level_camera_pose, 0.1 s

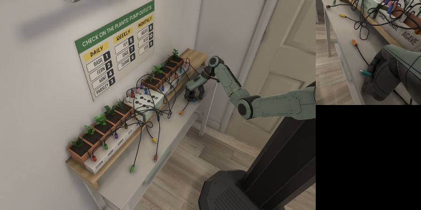R 223 887 895, 3 98 -21, -99 0 -13, 2, tips 22 40 128, 24 68 130, 8 53 87, -13 49 77. Base. Camera 884, 0 72 70, 100 0 0
R556722474503598479401500487002t500500500i500500500m500500500r500500500 B500500500

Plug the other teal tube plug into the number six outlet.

R556721474503598479401500487000t500504499i500496498
